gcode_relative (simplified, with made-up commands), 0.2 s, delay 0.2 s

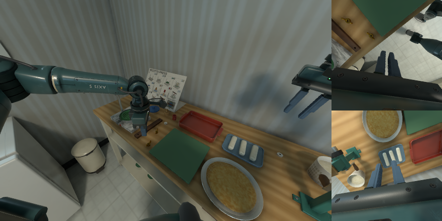R 452 -327 1202, 6 10 -99, 58 81 11, 24. L 441 163 1043, 1 0 -100, -99 -16 -1, 8. Base. Head 10 34. Camera 117 14 1393, 81 14 -57, 17 -99 0

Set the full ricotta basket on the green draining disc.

T1 G91 G1 X-2.6 Y-44.2 Z-17.1 A1.9 B0.5 C-7.6 S21.5
T2 G91 G1 X0.0 Y0.0 Z0.0 A0.0 B0.0 C0.0 S8.9
